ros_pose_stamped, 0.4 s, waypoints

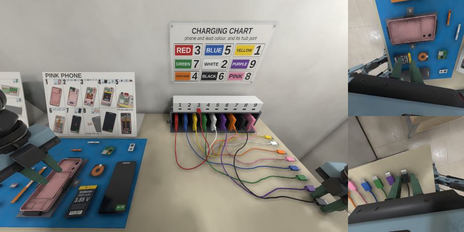R 337 -441 12, -1 -1 -100, -100 7 1, 25. L 364 320 127, 0 0 -100, 94 -34 0, 21. Base. Head 0 37. Camera 217 0 425, 80 0 -61, 0 -100 0
right_pose: {position: {x: 0.3375, y: -0.4414, z: 0.0124}, orientation: {x: 0.682, y: -0.732, z: -0.002, w: 0.008}}
right_gripper: {position: 0.0246}
left_pose: {position: {x: 0.3637, y: 0.3201, z: 0.1268}, orientation: {x: -0.819, y: -0.574, z: 0.002, w: 0.002}}
left_gripper: {position: 0.0207}
base: {forward: 0.0000, left: 0.0000, turn_left: 0.000}
head: {pan: 0.000, tilt: 0.651}

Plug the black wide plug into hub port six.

right_pose: {position: {x: 0.3379, y: -0.4418, z: 0.0111}, orientation: {x: 0.682, y: -0.732, z: -0.002, w: 0.008}}
right_gripper: {position: 0.0000}
left_pose: {position: {x: 0.3638, y: 0.3199, z: 0.1265}, orientation: {x: -0.822, y: -0.570, z: 0.003, w: 0.007}}
base: {forward: 0.0000, left: 0.0001, turn_left: 0.000}
